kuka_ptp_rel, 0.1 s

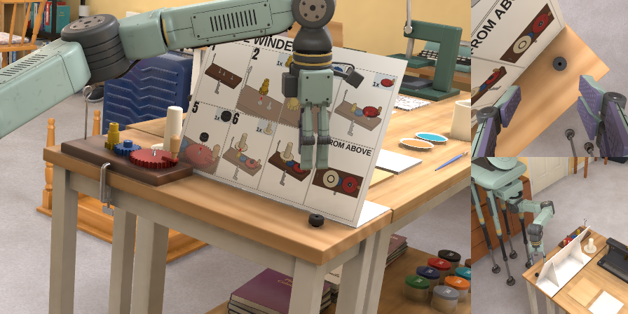R joints -5 109 79 69 79 101 -17, 749 -325 127, 9 -7 -99, -77 -64 -2, 66. Torso joints 582. Base. Camera -335 -820 467, 82 48 -29, 53 -84 10

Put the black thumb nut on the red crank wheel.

PTP_REL {A1 2.44, A2 -0.98, A3 1.34, A4 -3.17, A5 0.16, A6 0.81, A7 1.60}
